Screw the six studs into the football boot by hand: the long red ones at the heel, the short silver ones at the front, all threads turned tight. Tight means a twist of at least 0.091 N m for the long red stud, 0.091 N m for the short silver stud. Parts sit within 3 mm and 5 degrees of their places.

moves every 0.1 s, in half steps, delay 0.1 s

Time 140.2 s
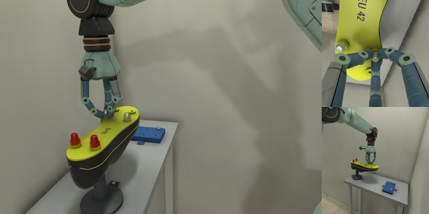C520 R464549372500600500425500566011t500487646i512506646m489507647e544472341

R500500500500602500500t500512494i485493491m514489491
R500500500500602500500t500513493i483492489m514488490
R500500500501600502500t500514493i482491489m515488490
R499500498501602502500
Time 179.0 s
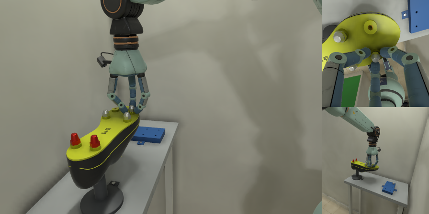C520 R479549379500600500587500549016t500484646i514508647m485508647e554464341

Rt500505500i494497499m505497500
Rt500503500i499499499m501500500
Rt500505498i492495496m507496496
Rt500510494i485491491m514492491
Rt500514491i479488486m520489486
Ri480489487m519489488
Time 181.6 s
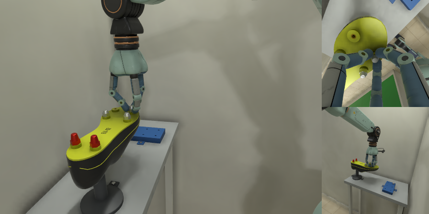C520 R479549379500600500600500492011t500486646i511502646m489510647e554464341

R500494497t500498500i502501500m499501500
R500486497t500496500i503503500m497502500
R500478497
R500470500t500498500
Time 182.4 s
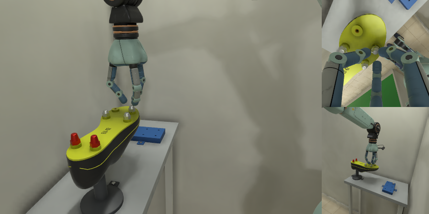C520 R479542379500600500600500493021t500482646i516507646m485511647e555464340

hold
R499498508500492500500i500501500
R499492520500480500500i500501501
R496492538500458500500
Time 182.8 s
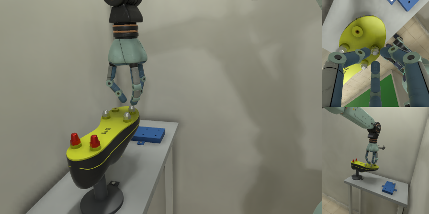C520 R479542381500600500600500500022t500481646i517509646m483510647e555464341

R493500559500430500500
R489512579500410500500
R488522590500402500500
R489530594500400500500
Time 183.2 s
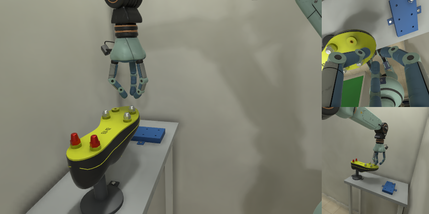C520 R477544397500600499581500558022t500481646i517509647m483510647e549471350

R491536593501400502500
R491544590501398502500
R490552583503400500500
R491562574503400500500
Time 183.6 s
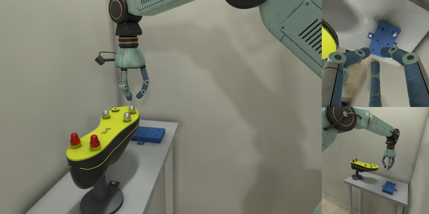C520 R475553416500600500518500598022t500481646i517509647m483510647e542483363

R493572565500400500500
R494576551500402500500
R496574532501404502500
R499560517501422502500
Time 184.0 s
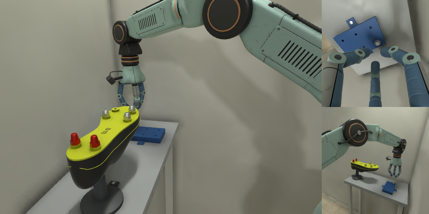C520 R473569427500600499447501585022t500481646i517509647m483510647e538494371

R500544506501450502500
R500528500500474500500
R499512498500490500500
hold
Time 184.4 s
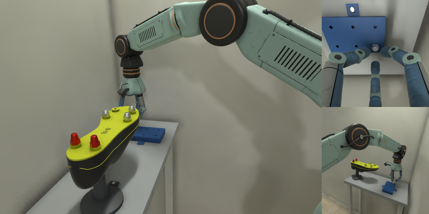C520 R473576428500600500428500569022t500481646i517509647m483510647e537496372

hold
hold
R501516502
R501532502t500504501i495497500m504498500
R500534500
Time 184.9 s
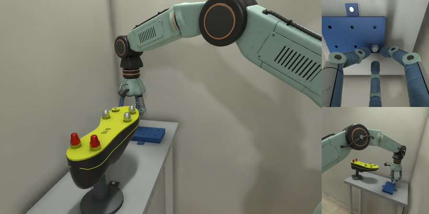C520 R473578428500600500428500569022t500481646i517509647m483510647e537497373

R502526499t500505500i495497499m504497500
R502514499t500506500i494497500m505497500
R500504500t500506500i495497500m505497500
Rt500505500i495498500m505497500
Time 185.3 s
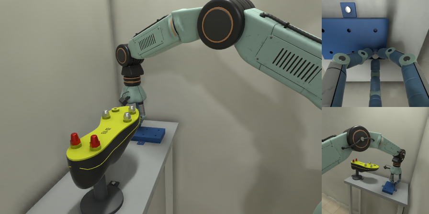C520 R473583428500600500428500569010t500487647i511506647m488507647e537498373

Rt500502498i497498498m502499498
Rt500505497i493496496m506496496
Rt500509495i489494493m510494493
R500500500
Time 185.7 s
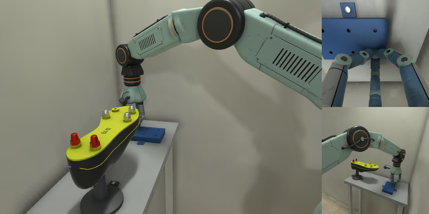C520 R473583428500600500428500569007t500488647i509506647m489506646e537498373

R500494500i490494494
R500488500500498500500
R500478500500494500500
R500466500500486500500
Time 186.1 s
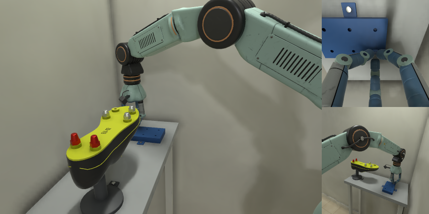C520 R473580428500600500426500568007t500489647i509506647m490506646e537497372

R500452494500458500500
R499440487502430499500
R496434477502410499500
R494428466499398498500
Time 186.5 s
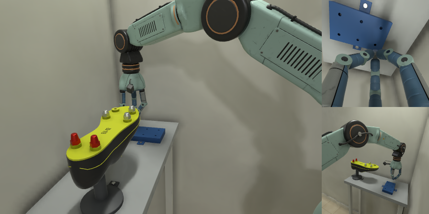C520 R473568425500600500403500526007t500489647i509506647m490506646e539492369

R493430456499394498500
R492434448500392500500
R493440443500392500500
R492444438499392498500
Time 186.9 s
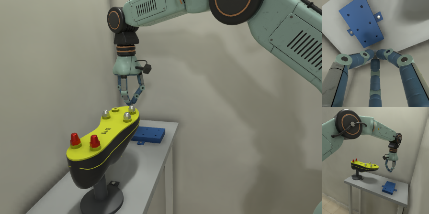C520 R471553415499600500415500448007t500489647i509506647m490506646e541484362

R489450435500392497500
R489454433500394500500
R491456428500394500500
R491462428499392498500i491493494m509496495
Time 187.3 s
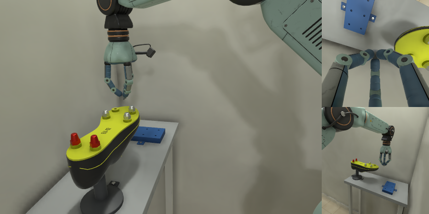C520 R469543400500600500480500402007t500489647i509506647m490506646e543477353

R489470433499392498500
R490478440499394498500
R492484451500402500500
R494496463500412500500
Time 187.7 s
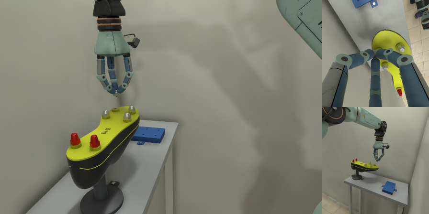C520 R467537386500600500555500417006t500489647i509505647m490506646e545473347

R497508479500440500500
R499516493500470500500
R500514500499488498500
hold
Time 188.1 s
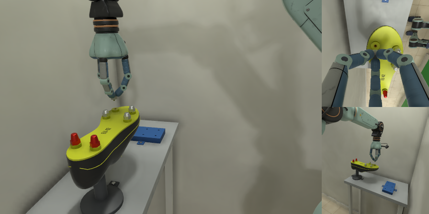C520 R467540383500600500578500437006t500489647i509505647m490506646e545472346

hold
hold
R500512500
R501526502
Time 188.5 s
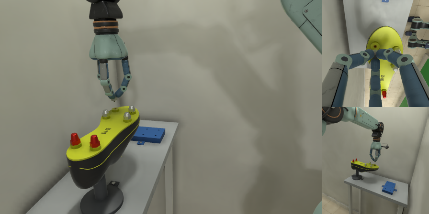C520 R467541384501600500578499437006t500489647i509505647m490506646e545473346

R501526502m508494496
R500518500501500502500
R500512500
R500508500
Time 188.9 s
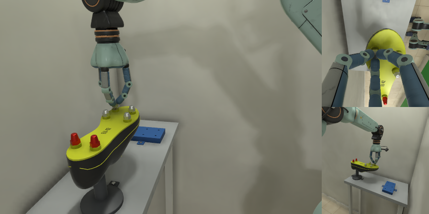C520 R467545384500600500578500437007t500489647i509505647m490506647e545472346

R500506500
hold
hold
R500502500500550500500t500510495i489493493m511494494
R500502500498600501500i488492492
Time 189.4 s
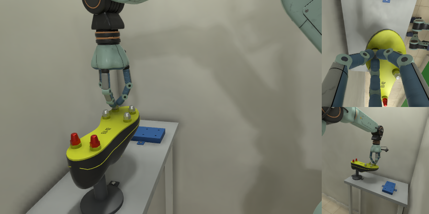C520 R467546384500600500575500434006t500489647i509505647m490506647e545472346

R498504501498618501500m511493493
R498504501500620500500i487494493
R500502500500620500500t500510495m510492494
R500502500500620500500
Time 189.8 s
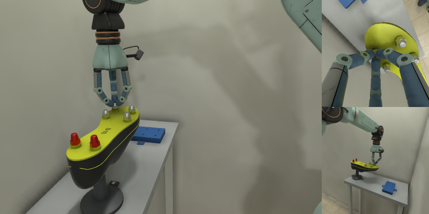C520 R467546384500600500508500400006t500489647i510504646m491506646e545472346

R498504501500620500500
R498504501498620501500
R498502501498618501500
R498502501500620500500
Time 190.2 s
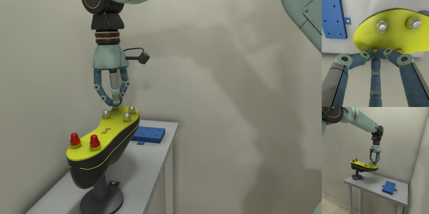C520 R467546384500600500419500441006t500489646i510504646m491506646e545472346

R500504500500620500500i486495493m509491494
R500504500500620500500
R498502501498620501500
R498504501498618501500
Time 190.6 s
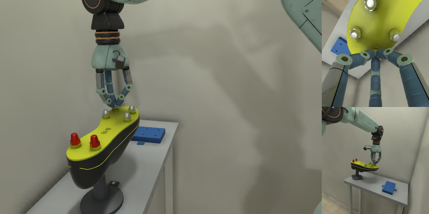C520 R467546384500600500403500526006t500489647i510504647m490506646e545473346

R500504500500620500500
R500502500500618500500
R500504500500620500500
R501504502500620500500
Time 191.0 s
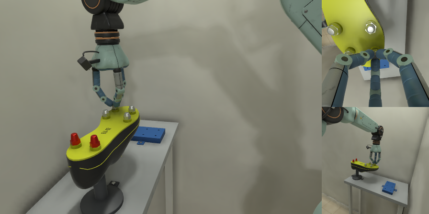C520 R467546384500600500460500592006t500489647i509505647m490506646e545473346

R500502500500620500500
R500504500500618500500
R500504500500618500500
R500502500500618500500
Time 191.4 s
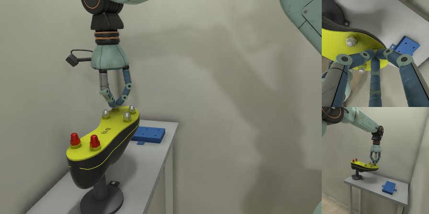C520 R467546384500600500548500588006t500489647i509505647m490506646e544473346

R500504500501620502500
R500504500501620502500
R500502500498618501500
R500504500498608501500t500508496i490496494m507493495
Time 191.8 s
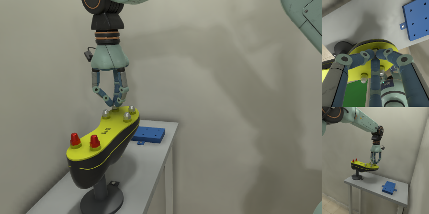C520 R467546384500600500599500517006t500489646i509505647m490506646e545473346

R500504500500568500500t500503499i496499499m503498499
R499502498500514500500t500499500i501501500m499501500
R499502498500452500500t500497500i503502500m497502500
R500504500502404499500t500495500i504502500m495502500
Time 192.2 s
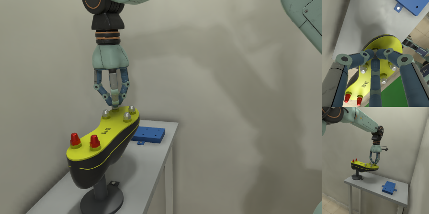C520 R467546384499600500599501484009t500488647i511506647m489507647e545472346

R500504500502384499500t500494500i505503500m495503500
R500500500499380498500m497502500
R500498500499382498500t500498500m499501500
R500500500500382500500i500501500
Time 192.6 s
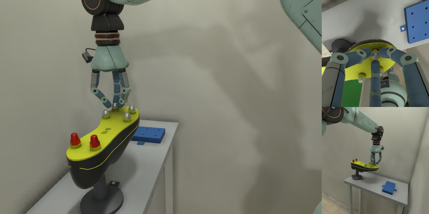C520 R467546384500600500577500564020t500482647i515508647m485509647e544473346

R500500500500380500500
R500500500500382500500
R500500500500382500500
R500500500500382500500
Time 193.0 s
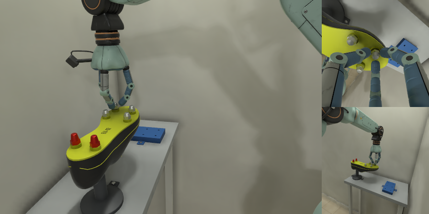C520 R467546384500600500498500600020t500482647i515509647m485509647e545473346

R500500500500382500500
R500500500500382500500
R500500500502382499500
R500500500502382499500
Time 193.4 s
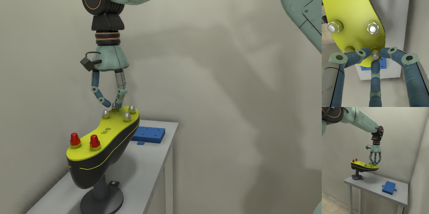C520 R467546384500600500420500560020t500482647i515509647m485509647e545472346

R500500500499382498500
R500500500499382498500
R498500501500380500500
R500500500500382500500
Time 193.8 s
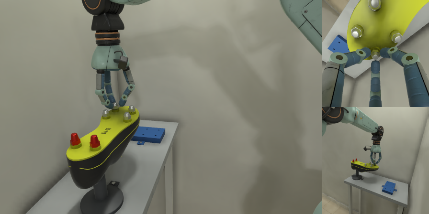C520 R467546384500600500403500475020t500482647i515509647m485509647e545473346

R500500500502382499500
R500500500502382499500
R500500500500382500500
R500500500500380500500
